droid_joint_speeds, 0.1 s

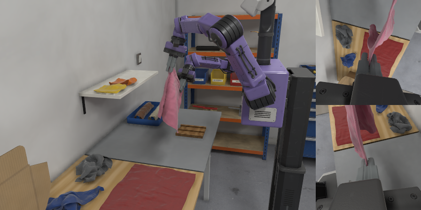R joints 77 65 113 124 -56 -63 -13, 457 -82 334, 21 74 -64, 98 -16 14, 2. L joints 155 22 57 96 -18 -100 -5, 470 85 478, 28 9 -96, -96 4 -27, 6. Torso joints 804. Base. Camera 148 1323 732, 28 -90 -32, -96 -29 -3

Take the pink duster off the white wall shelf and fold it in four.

[0.11, -0.02, 0.02, 0.08, -0.11, -0.46, 0.36, 1.00, -0.04, 0.25, -0.04, 0.39, -0.28, 0.36, 0.02, 0.97, 0.000, 0.000, 0.000, 0.00]
